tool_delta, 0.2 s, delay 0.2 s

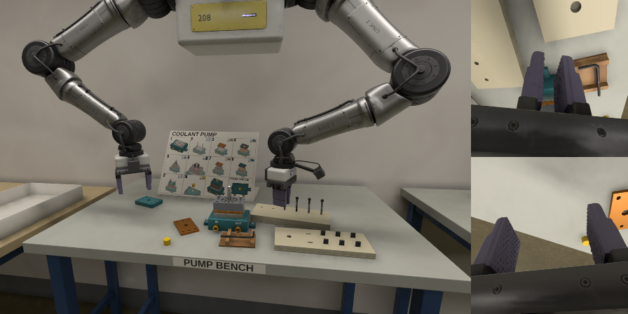R -321 250 744, 0 100 0, 89 0 46, 72. L 132 272 676, 0 100 1, -55 1 -84, 15. Base. Camera 1240, 0 21 98, 100 1 0

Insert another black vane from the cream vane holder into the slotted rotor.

R500500500 L589471531499500473500 B500500500
